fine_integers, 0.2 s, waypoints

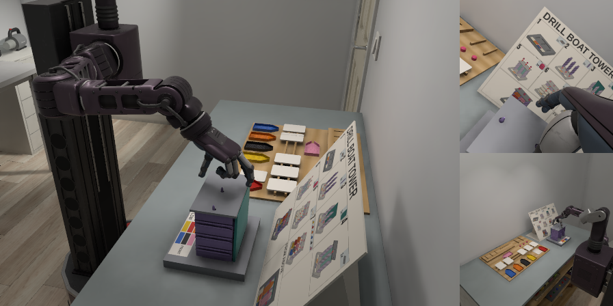R 527 -462 987, 1 6 -100, 100 -4 0, 81, tips 12 -12 103, 20 90 104, 5 90 104, -9 35 67, -18 34 68. Base. Camera 687 -1152 1419, -19 86 -47, 98 22 1
52704,-46172,98665,-22375,-21501,-701,8060,1244,-1157,10284,1987,9021,10389,534,9030,10448,-893,3548,6676,-1844,3434,6751,0,0,0

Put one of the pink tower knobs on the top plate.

52712,-46170,98667,-22376,-21505,-706,8060,1251,-1064,10335,1987,8926,10438,567,8950,10480,-793,3348,5676,-1820,3252,5226,-1,3,-2
